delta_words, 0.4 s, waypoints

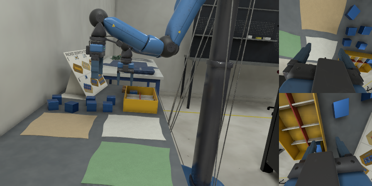R -66 287 1333, 0 100 0, -100 0 -3, 66. L -167 173 960, 0 100 0, 0 0 100, 94. Base. Camera 1193, 2 25 97, 100 -7 0

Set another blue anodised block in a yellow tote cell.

R left 62 down 9 near 81 ccw 3 open 4 L right 0 B500500500
